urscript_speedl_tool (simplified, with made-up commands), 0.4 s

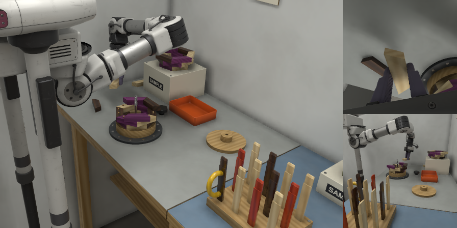R -195 619 1423, -4 98 -20, 98 0 -22, 25. Base. Camera 1587, 2 47 88, 100 -5 0

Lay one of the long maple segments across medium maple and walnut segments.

speedl(in_tool([-0.213, 0.087, -0.029, 0.05, 0.00, 0.22]), a=5)
rq_move(255)
set_base([0.000, 0.000, 0.000])
